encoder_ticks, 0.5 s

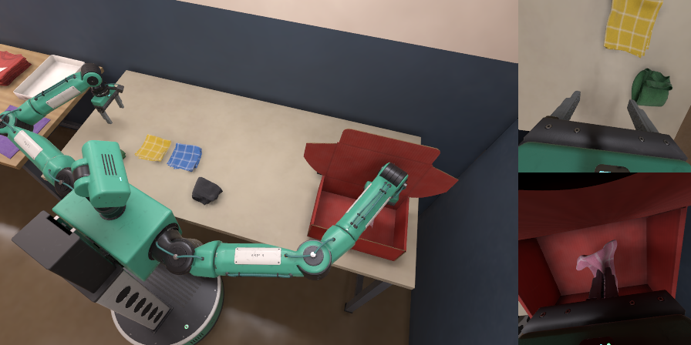R joints 114 64 -107 54 96 -99 -26, 608 -688 950, 0 1 -100, 27 -96 -1, 4. L joints 124 86 -101 118 107 -105 -40, 419 451 960, 1 -9 -100, -97 -26 1, 90. Torso joints 463. Base. Camera -82 -613 2019, 46 28 -84, 53 -85 1
3342,2773,829,2659,3144,917,1747,4,3457,3026,896,3390,3262,853,1594,90,463,0,0,2048

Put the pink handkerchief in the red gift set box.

3291,2798,824,2690,3151,977,1754,0,3457,3026,896,3390,3263,852,1595,90,463,0,0,2048
